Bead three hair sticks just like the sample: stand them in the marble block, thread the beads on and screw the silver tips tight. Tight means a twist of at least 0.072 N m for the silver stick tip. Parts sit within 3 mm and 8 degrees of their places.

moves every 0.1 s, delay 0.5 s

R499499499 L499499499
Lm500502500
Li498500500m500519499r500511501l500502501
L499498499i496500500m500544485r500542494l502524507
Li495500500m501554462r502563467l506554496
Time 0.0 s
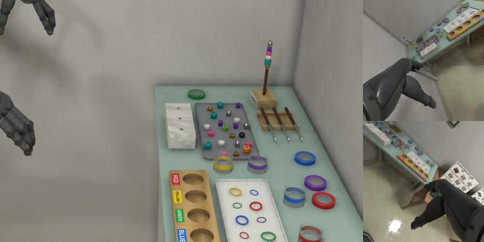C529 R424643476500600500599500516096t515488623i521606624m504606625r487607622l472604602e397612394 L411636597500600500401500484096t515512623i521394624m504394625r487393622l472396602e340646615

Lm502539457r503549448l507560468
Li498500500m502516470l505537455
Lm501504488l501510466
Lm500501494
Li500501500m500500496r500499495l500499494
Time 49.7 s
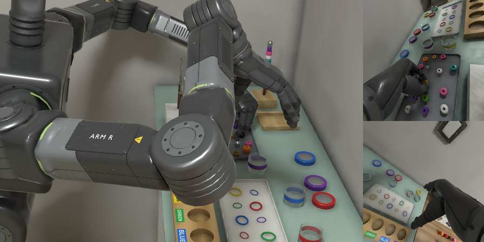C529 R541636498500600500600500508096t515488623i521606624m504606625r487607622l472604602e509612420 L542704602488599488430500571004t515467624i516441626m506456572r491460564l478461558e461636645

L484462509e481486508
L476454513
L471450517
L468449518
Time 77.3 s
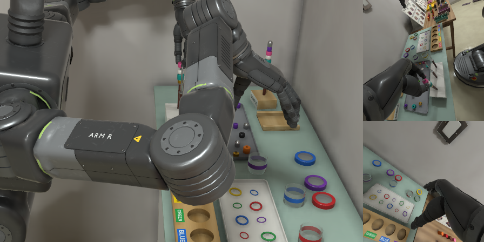C529 R541636498500600500600500508096t515488623i521606624m504606625r487607622l472604602e509612420 L506664621485599492451500587004t515467624i515438626m507456571r490459563l479461557e429629651

Li500498500m500500501r500500501l501500501
Lm500500502r500500502
Ll500500501
L499496499r500501501l500500501
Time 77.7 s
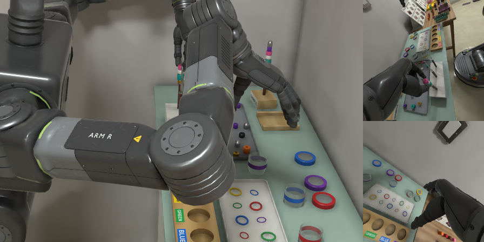C529 R541636498500600500600500508096t515488623i521606624m504606625r487607622l472604602e509612420 L506665621485599491451500587007t515468624i515436626m507456572r490459564l478461558e428629651

L499492499
L501484499
L504477498
L510477497t501499500i500502499
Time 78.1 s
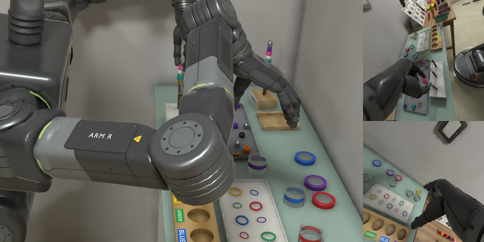C529 R541636498500600500600500508096t515488623i521606624m504606625r487607622l472604602e509612420 L506665621485599491451500587012t515472624i515434626m507456573r490459565l479461558e428629651

L517486496
L525500495t500499500
L532514495
L536525494e531497496
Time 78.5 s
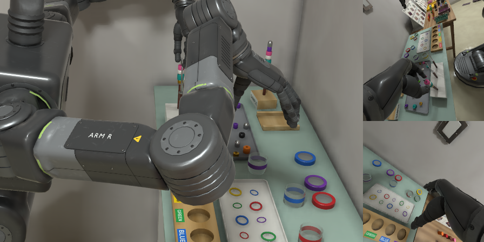C529 R541636498500600500600500508096t515488623i521606624m504606625r487607622l472604602e509612420 L507660621485599491451500587012t515472624i515434626m507456574r490460566l479461559e430628651

L537534494e532498494
L537538494500497499500e531500493
L535541494500494500500
L532541494500489500500
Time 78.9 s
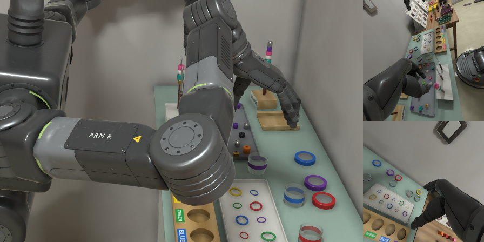C529 R541636498500600500600500508096t515488623i521606624m504606625r487607622l472604602e509612420 L516659620485599491451500587010t515471624i515436625m507456574r490460566l479461559e439627651

L528541495501485500500
L524537496501484499500
L520534497501486499500
L514527497500491499500
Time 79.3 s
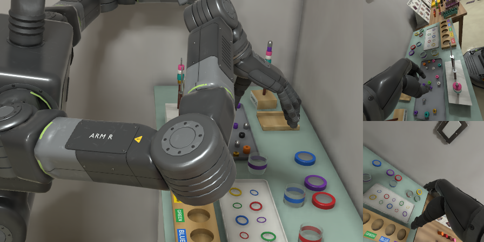C529 R541635498500600500600500508096t515488623i521606624m504606625r487607622l472604602e509611420 L531673619485598491448500585010t515471624i515436625m507456574r490460566l479461559e452627648

L508519498500495499500
L503510498
hold
hold
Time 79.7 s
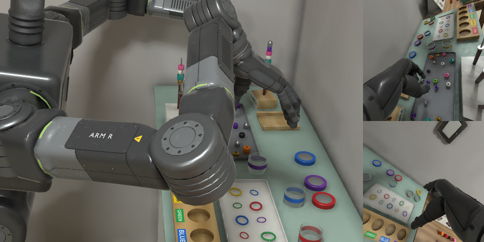C529 R541636498500600500600500508096t515488623i521606624m504606625r487607622l472604602e509611420 L541689617486598489433499574010t515471624i515436625m507456574r490460566l479461559e458631646

hold
hold
hold
L501502497
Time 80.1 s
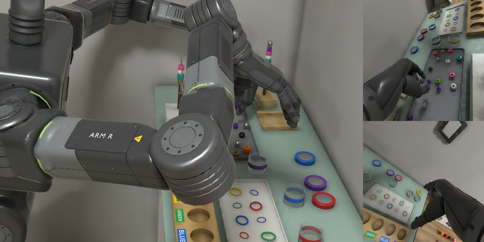C529 R541636498500600500600500508096t515488623i521606624m504606625r487607622l472604602e509611420 L544695617487598488430500571010t515471624i515436625m507456574r490460566l479461559e459633646

L503508494e506500498
L503515493e509502497
L503518494
L501516496
L500513498t500498500i500501500
L499507499t500495500i500503500
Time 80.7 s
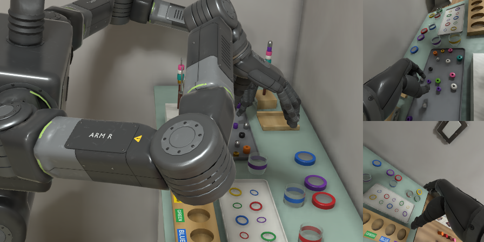C529 R541636498500600500600500508096t515488623i521606624m504606625r487607622l472604602e509612420 L544696616488598488430500571010t515471624i515436625m507456574r490460566l479461559e460633645

hold
L499500499t500495500i500504500
Lt500496500i500504500
Lt500496500i500504500
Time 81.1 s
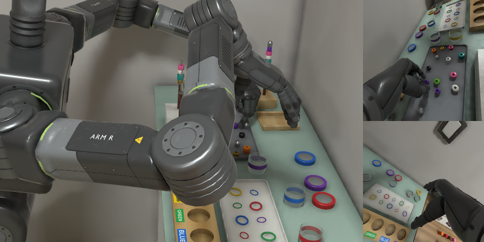C529 R541636498500600500600500508096t515488623i521606624m504606625r487607622l472604602e509612420 L545703615487598488430500571009t515470624i515436625m507456574r490460566l479461559e462635645

Lt500498499i500501499
Li500502499m500501499r500499499l500500499
Lm500501498r500499498l500500498
Lt500497499m500500497
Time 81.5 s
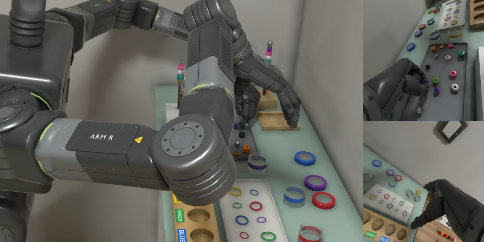C529 R541636498500600500600500508096t515488623i521606624m504606625r487607622l472604602e509612420 L545704615488598488430500571002t515465625i516440625m507456574r490460566l479461559e462635644

Li500503500r500500498
hold
L499495499
L499490499
